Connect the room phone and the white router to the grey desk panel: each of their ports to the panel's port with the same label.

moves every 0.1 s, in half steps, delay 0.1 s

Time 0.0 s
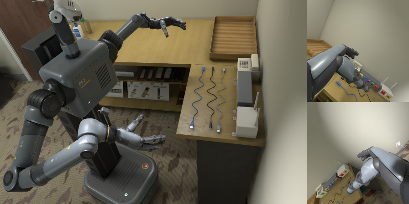C545 R474680393567532567560529426096t517487622i529606624m506607625r482607621e348697363 L506678565553529420415517450096t517513622i529394624m506393625r482393621e385705556

hold
B501500505
B505500518
R502500501 L500500500 B510500536
L502502501 B515501552
L504502501 B518501562
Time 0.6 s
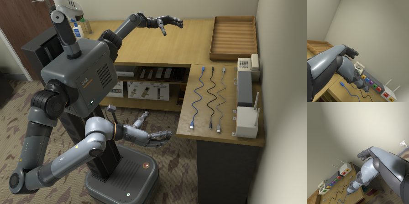C545 R481679398562532571565529430096t517487622i529606624m506607625r482607621e356697360 L501678572558529424419517444096t517513622i529394624m506393625r482393621e383705555

R504502501 L501502503 B519501566
R501500503 B519501567
B518501563
B515501553
B511501538
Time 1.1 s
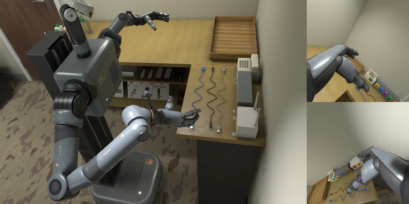C545 R507680420543532584580529448096t517487622i529606624m506607625r482607621e394697353 L485679593575529440434517427096t517513622i529394624m506393625r482393621e373705548

R497498498 L500498500 B507500521
L498498499
R495500496 L500498497
hold
R500500500
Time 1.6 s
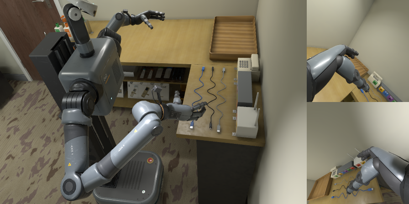C545 R512680425539532586583529452096t517487622i529606624m506607625r482607621e406697352 L481678597578529444439517423096t517513622i529394624m506393625r482393621e371705545

hold
hold
hold
hold
hold
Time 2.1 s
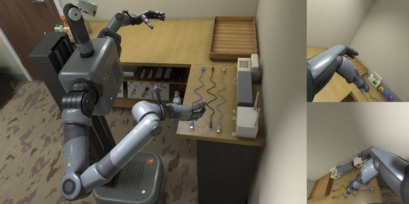C545 R512680425539532586583529452096t517487622i529606624m506607625r482607621e406697352 L481678597578529444438517423096t517513622i529394624m506393625r482393621e371705545

Lm500512501r501507501
Lm500543489r503532498
Li500501500m500558465r505561475
Lm500544456r504556450
Lm500521466r502532453
hold
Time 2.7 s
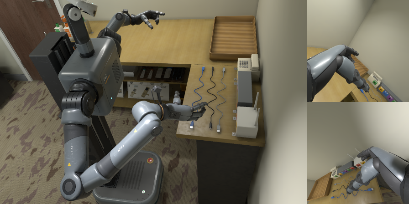C545 R512680425539532586583529452096t517487622i529606624m506607625r482607621e406697352 L481678597578529444438517423073t517513622i529395624m506451594r487453597e371705545

Lm500502493
Lm500500495r500500495
Rm500499500 Lr500499496
Rm500488501r501494501
Rm500457489r503467498 L501500498
